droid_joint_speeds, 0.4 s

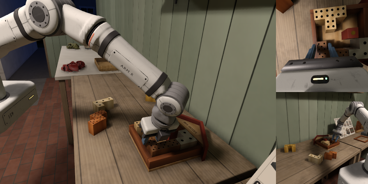R joints 21 64 62 21 71 -135, 689 -158 75, -11 41 -91, 97 26 0, 42. Torso joints 588. Camera 582 -619 459, 10 91 -40, 99 -10 4

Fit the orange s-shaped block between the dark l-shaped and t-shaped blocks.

[-0.03, -0.49, 0.79, 0.21, -0.43, 0.25, 0.25, 0.000]
